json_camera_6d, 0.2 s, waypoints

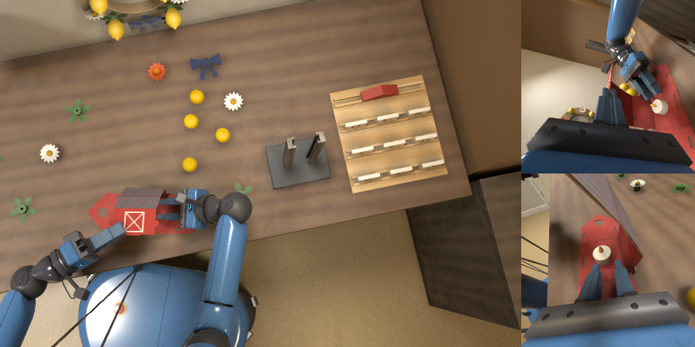R -241 91 1394, -82 5 56, 4 -99 15, 26. L -317 127 1247, 85 -51 13, 0 25 97, 2. Base. Camera 1410, -1 -15 -99
{"right": {"position": [-0.241, 0.091, 1.394], "rotation": [-0.564, -0.144, -0.813, 0.040, -0.988, 0.148], "gripper": 0.026}, "left": {"position": [-0.317, 0.127, 1.247], "rotation": [0.521, 0.827, -0.213, 0.003, 0.248, 0.969], "gripper": 0.002}, "base": [0.000, 0.000, 0.000]}

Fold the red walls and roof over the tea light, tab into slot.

{"right": {"position": [-0.241, 0.093, 1.401], "rotation": [-0.577, -0.148, -0.803, 0.041, -0.987, 0.153], "gripper": 0.026}, "left": {"position": [-0.315, 0.090, 1.234], "rotation": [0.511, 0.754, -0.412, -0.003, 0.481, 0.877], "gripper": 0.000}, "base": [0.000, 0.000, 0.000]}
